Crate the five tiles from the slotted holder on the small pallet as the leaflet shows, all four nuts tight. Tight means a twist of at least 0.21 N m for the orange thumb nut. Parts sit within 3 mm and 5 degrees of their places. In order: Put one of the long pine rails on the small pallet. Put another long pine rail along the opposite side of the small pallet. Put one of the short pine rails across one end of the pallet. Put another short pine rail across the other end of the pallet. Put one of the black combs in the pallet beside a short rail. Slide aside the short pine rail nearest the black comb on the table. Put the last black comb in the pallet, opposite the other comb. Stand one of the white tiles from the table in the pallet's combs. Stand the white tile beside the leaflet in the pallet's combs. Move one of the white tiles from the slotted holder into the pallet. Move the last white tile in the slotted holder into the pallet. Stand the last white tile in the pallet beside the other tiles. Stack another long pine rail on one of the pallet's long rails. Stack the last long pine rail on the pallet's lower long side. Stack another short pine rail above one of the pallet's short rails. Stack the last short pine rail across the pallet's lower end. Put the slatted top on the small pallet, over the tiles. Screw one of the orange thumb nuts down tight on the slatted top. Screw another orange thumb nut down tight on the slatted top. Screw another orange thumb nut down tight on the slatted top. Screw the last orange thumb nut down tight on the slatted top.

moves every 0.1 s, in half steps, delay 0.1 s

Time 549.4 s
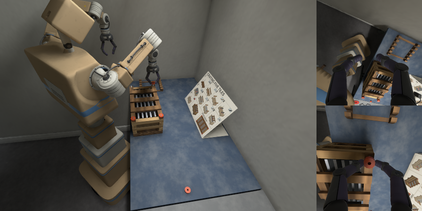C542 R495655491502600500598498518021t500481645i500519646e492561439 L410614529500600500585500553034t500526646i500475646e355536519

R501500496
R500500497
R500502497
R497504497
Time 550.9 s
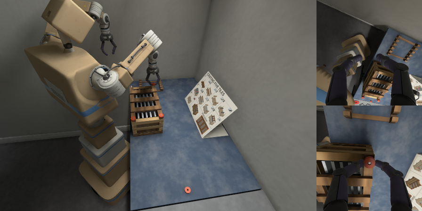C542 R495658491502600500598498517022t500481646i500520646e493563439 L410614529500600500585500553034t500526646i500475646e355536519

R498498496503598500500t500506498i500489496
R498498496503612500500i500490497
R498498496503612500500t500505498i500491497
R498498496502612501500t500505499
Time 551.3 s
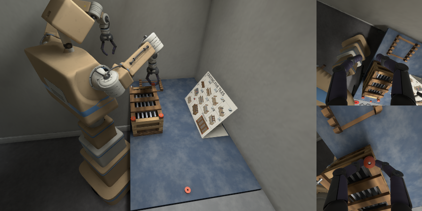C542 R495658491502600500588499452023t500480646i500520646e495567439 L410614529500600500585500553034t500526646i500475646e355536519

R498498496502612501500i500492498
R498498496503610500500i500491497
R498498496501610498500i500492497e499512504
R498498496502612501500t500505498i500493498
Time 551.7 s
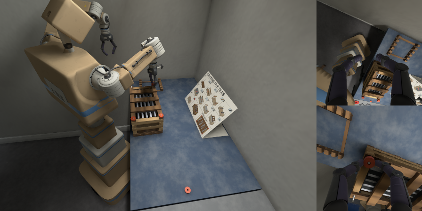C542 R495658491502600501528500404023t500479646i500519646e497570439 L410614529500600500585500553034t500526646i500475646e355536519

R498498496502612501500i500495499e495504506
R498498496503610500500t500504499i500496499e493498505
R498498496501610498500t500505499i500495499
R500498497502612501500t500507498i500494498e496504505
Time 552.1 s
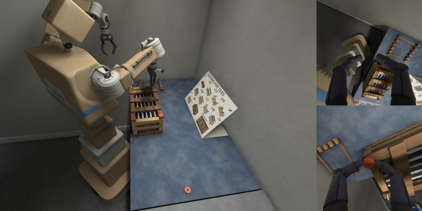C542 R495658491502600501451501413024t500478646i500519646e497571439 L410614529500600500585500553034t500526646i500475646e355536519

R500498497502610501500t500507498e495498503
R500498494503610500500t500506498i500495498
R500498494503612500500t500505499i500495499e499508504
R500498494502612501500e496502505
